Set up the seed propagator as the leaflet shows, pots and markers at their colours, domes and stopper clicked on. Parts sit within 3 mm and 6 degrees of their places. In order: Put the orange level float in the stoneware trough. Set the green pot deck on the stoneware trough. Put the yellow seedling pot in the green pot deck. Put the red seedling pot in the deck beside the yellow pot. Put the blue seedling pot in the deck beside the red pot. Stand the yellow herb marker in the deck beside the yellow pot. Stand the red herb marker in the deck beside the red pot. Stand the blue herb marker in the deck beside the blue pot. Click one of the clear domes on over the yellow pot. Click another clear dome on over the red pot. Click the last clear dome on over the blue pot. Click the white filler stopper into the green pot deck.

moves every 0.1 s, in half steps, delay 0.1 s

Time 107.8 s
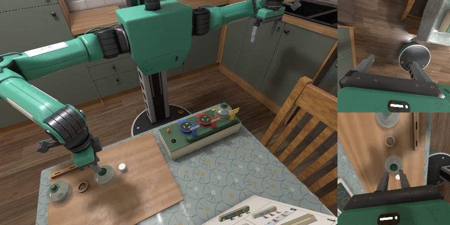C545 R433633322500600500459500591030e355570375 L608590459501600500409500459110e629577541

R500500502
hold
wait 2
R498510502
R498520502
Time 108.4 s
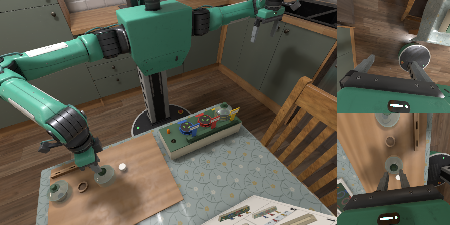C545 R433633322500600500459500591030e355570375 L608590459501600500409500459110e629577541

R498534502
R498540502
R498534502
R498520500
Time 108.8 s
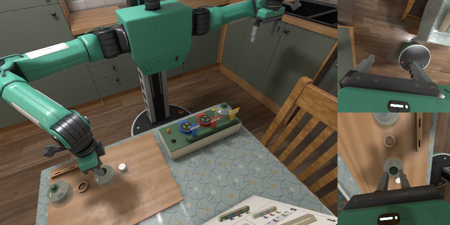C545 R433640322500600500459500591030e356572375 L608590459501600500409500459110e629577541

R498510502
R498504502
hold
hold
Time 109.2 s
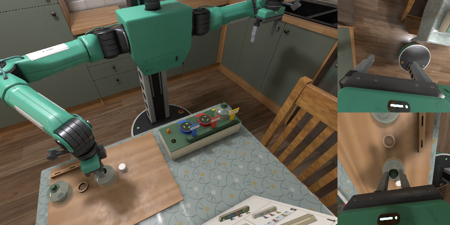C545 R432643322500600500459500591030e356573375 L608590459501600500409500459110e629577541

R500498502500500500470
hold
hold
hold
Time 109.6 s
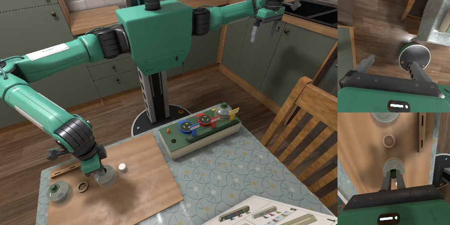C545 R433643322500600500459500591014e356573374 L608590459501600500409500459110e629577541

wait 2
R498484500
R502464502e502484500
R514438510
R530422519
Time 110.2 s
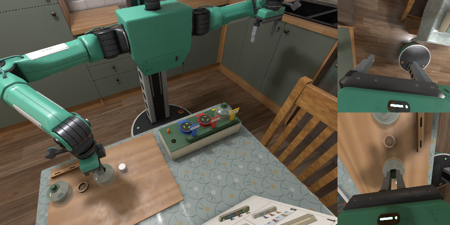C545 R433640322500600500459500591014e356572375 L608590459501600500409500459110e629577541

R552422531
R570432538
R581444544e543466470
R584454548
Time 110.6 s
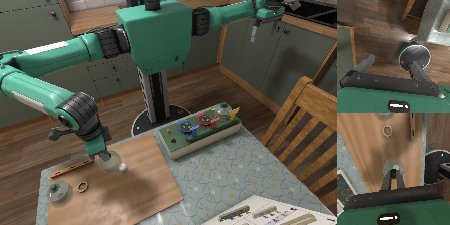C545 R443624328500600500458500591014e360567372 L608590459501600500409500459110e629577541

R586460549
R589464551
R591468551e569468465
R591468551e574462468
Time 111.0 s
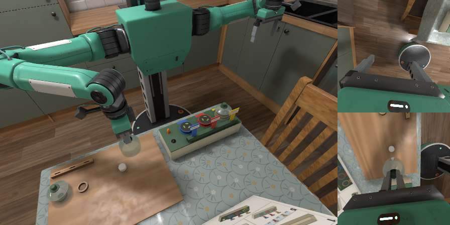C545 R462616338500600500459500591014e372560364 L608590459501600500409500459110e629577540

R589468551
R589468551
R589468551
R588470549
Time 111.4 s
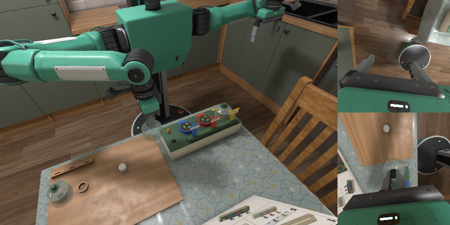C545 R481609349499600500459500591014e388553358 L608591459501600500409500459110e629577541

R591474551e591468486
R591478551e592470489
R591482553e596476493
R591490553e599486494
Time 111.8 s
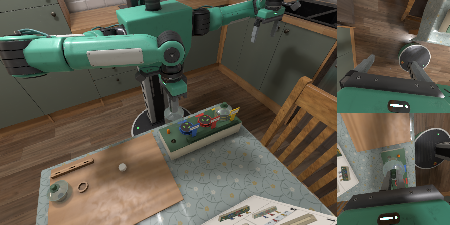C545 R501604360499600500459500591014e408546355 L609591459501600500409500459110e629577541

R591502551502500500500e599490498
R588518549e598496503
R579540545
R566560537
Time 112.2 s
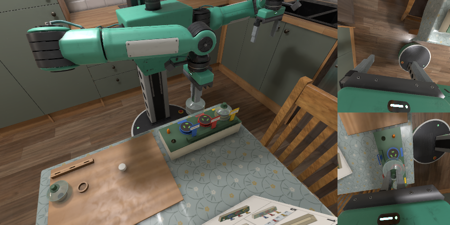C545 R524606373499600501459499591014e434544355 L609591459501600500409500459110e629577541

R543570525
R521570514
R505552505
R498532502
